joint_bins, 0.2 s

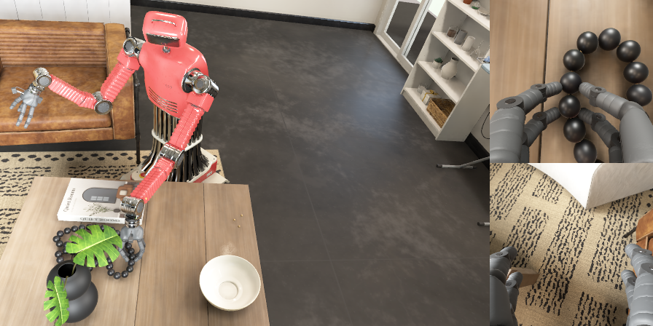R joints 45 9 17 103 0 -98 89, 659 -440 225, 55 -19 -81, -33 -95 0, 126, tips 18 -74 147, 18 74 147, -18 74 147, -18 -74 147. L joints 58 7 18 48 -18 -69 119, 731 456 23, 30 28 -91, 70 -71 1, 20, tips 18 17 147, 18 -19 147, -18 -21 147, -18 16 147. Torso joints 196. Camera 1363 1269 1488, -66 -38 -65, -60 78 16

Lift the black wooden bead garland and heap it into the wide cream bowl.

128 128 128 128 128 128 128 255 128 128 128 128 128 128 128 128 128 128 128 128 128 128 128 128 128 128 128 0 128 110 119 128 153 116 128 153 117 128 104 114 128
